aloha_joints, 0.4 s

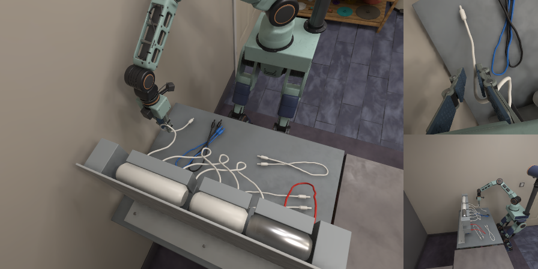R joints 56 50 42 85 -36 60 2, 524 -279 152, 0 0 -100, 13 99 0, 24. Torso joints 357. Base. Camera 858 149 948, -38 -30 -87, -40 90 -14
[0.980, 0.866, 0.734, 1.480, -0.629, 1.042, 0.031, 0.17, 0.357, 0.000, 0.000, 0.000]

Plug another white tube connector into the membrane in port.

[1.056, 0.770, 0.707, 1.636, -0.583, 0.983, 0.202, 0.19, 0.356, 0.000, 0.000, 0.000]
